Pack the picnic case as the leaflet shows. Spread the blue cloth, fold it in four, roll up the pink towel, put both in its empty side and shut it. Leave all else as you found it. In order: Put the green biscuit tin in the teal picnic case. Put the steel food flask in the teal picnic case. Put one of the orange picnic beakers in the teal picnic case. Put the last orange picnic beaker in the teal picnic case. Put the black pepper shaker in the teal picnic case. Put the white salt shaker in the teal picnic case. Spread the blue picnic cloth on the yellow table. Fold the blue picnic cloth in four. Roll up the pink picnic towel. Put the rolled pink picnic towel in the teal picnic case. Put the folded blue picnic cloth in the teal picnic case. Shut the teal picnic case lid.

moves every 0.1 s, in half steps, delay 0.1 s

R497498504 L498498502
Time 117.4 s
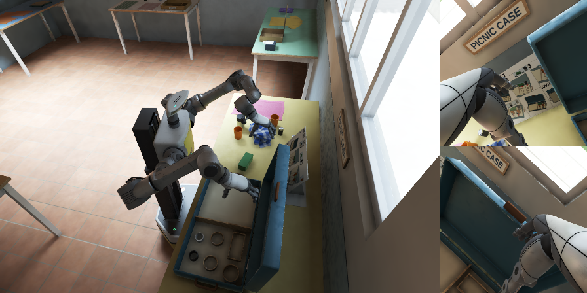C545 R506720393500600500600500494103t509490633i525612635m507613635r489613631e400705388 L543741503500600500400500506104t509510633i525388635m506387635r489387631e514704591

R497494504 L498496502
R498488502e505492497 L497488504e500492498
R498476502e502478498 L497476504e502480498
R497464504e502466498 L497464504e502466498
R495454503e505460497 L497456504e501460496
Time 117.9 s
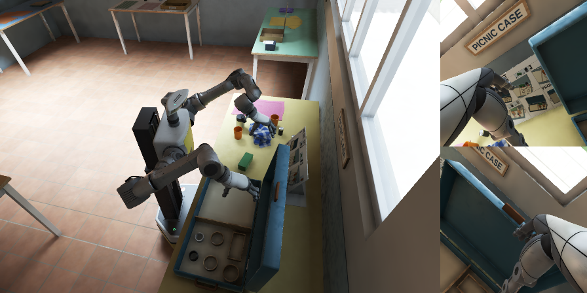C545 R506718393500600500600500494103t509490633i525612635m507613635r489613631e400703388 L543739503500600500400500506104t509510633i525388635m506387635r489387631e514702591

R497446504e509460495 L498448502e499454496
R498444502e511460493 L498444502e499454496
R498448502e509460495 L498448502e501456496
R498452502e506460497 L497452504e500458498
R497458504e505460497 L497458504e500460498
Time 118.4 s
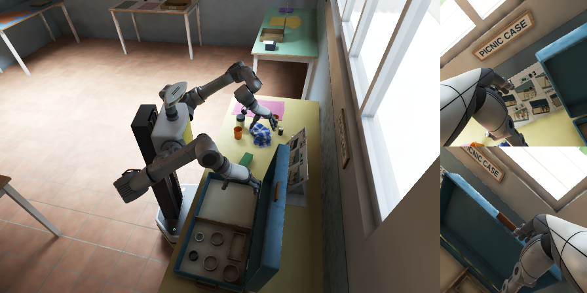C545 R506704393500600500600500494103t509490633i525612635m507613635r489613631e401692388 L543725503500600500400500506104t509510633i525388635m506387635r489387631e514690591

R497456504e505460497 L497456504e502460498
R495454503e505458497 L498454502e503458496
R496452501e505458497 L498452502e501456496
R497456504e504458499 L497456504e500458498
R497458504e504458499 L497460504e502462498
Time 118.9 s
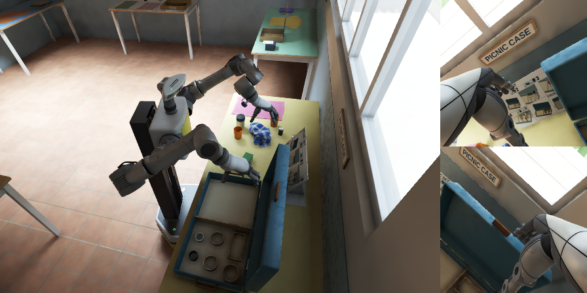C545 R506692393500600500600500494103t509490633i525612635m507613635r489613631e401681388 L543714503500600500400500506104t509510633i525388635m506387635r489387631e514678591

R497456504e504458499 L497458504e502460498
R498454502e505458497 L498454502e503458496
R498452502e505458497 L496452501e501456496
R495454503e505458497 L496454501e501458496
R495456503e505458497 L497456504e500458498
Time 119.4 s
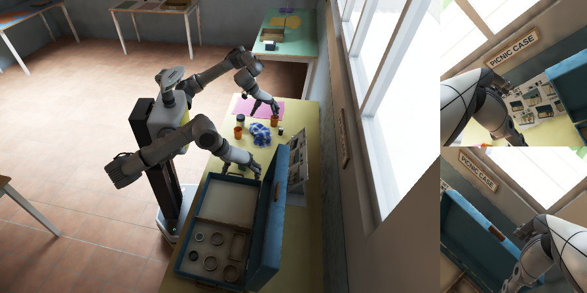C545 R506681393500600500600500494103t509490633i525612635m507613635r489613631e401670388 L543703502500600500400500506104t509510633i525388635m506387635r489387631e514667591

R497454504e505458497 L497454504e502458498
R497450504e506456497 L497452504e500456498
R497454504e505458497 L497454504e501458496
R495462503e500458498 L497462504e502462498
R496472501e498462500 L497472504e504470499
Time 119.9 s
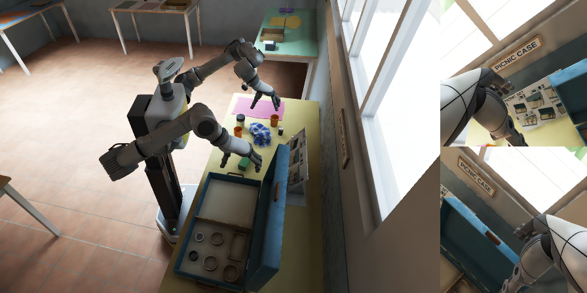C545 R506670393500600500600500494103t509490633i525612635m507613635r489613631e401658388 L543691503500600500400500506104t509510633i525388635m506387635r489387631e514656591

R498484502e500476500 L498484502e504484499
R497492504e504494499
hold
hold
hold
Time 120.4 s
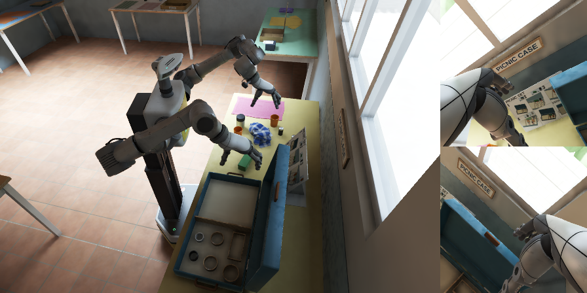C545 R506667393500600500600500494103t509490633i525612635m507613635r489613631e400652388 L543689502500600500400500506104t509510633i525388635m506387635r489387631e514651591

hold
B499499497
B497496488
B493491475
B489487461
B485483449
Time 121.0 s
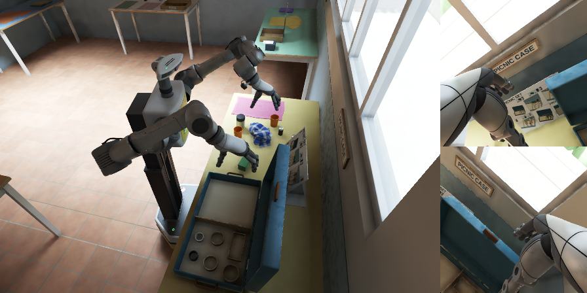C545 R501667389499600500600501491103t509490633i525612635m507613635r489613631e394652387 L541689497500600500400500510104t509510633i525388635m506387635r489387631e515651585

B482479439
B480476431
B478475425
R499498506 B477475422
B476474421
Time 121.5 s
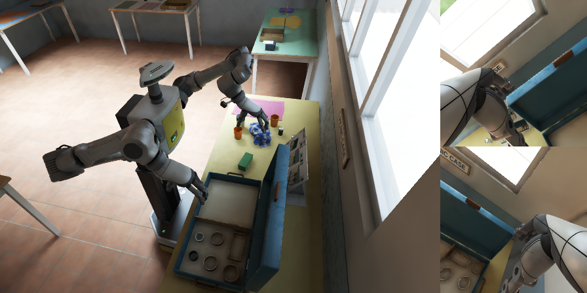C545 R456667360500600500595500469103t509490633i525612635m507613635r489613631e352652384 L519689457500600501405500531104t509510633i525388635m506387635r489387631e514651550

B477475422
B478476426
L499498506 B480478433
B483480443
B487484453
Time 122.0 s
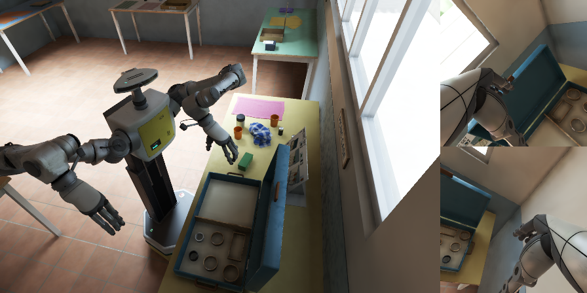C545 R396667342500600500583500445103t509490633i525612635m507613635r489613631e303652391 L483689418500600501417500556104t509510633i525388635m506387635r489387631e503651509

B490488465
B494493479
B498497492
hold
hold
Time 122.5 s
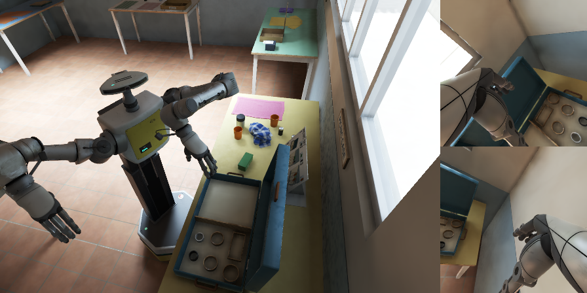C545 R371667339500600500577500436103t509490633i525612635m507613635r489613631e284653398 L466689405500600501423500564104t509510633i525388635m506387635r489387631e496652493

hold
hold
hold
hold
hold
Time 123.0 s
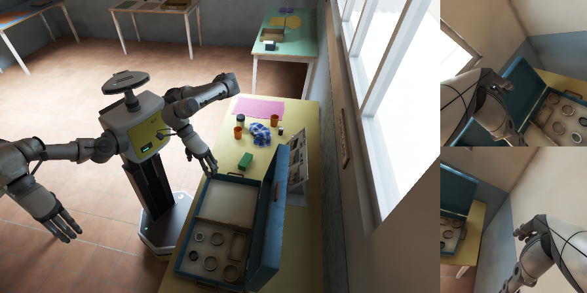C545 R372667339500600500577500436103t509490633i525612635m507613635r489613631e284652398 L466689405500600500423500564104t509510633i525388635m506387635r489387631e496651493

hold
hold
L499502504498498502500
L500508502495496507500
L502518500492492517500
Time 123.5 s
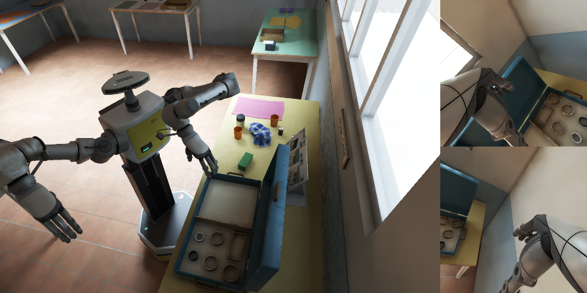C545 R372667339500600500577500436103t509490633i525612635m507613635r489613631e284653398 L467689405500600500423500564104t509510633i525388635m506387635r489387631e496652493

L506528501490488527500e525530512
L510538499487482535500e530536518
L512544500484476542500e537546525
L512552502481468550500e544558532
L512554504480462560500e547568539
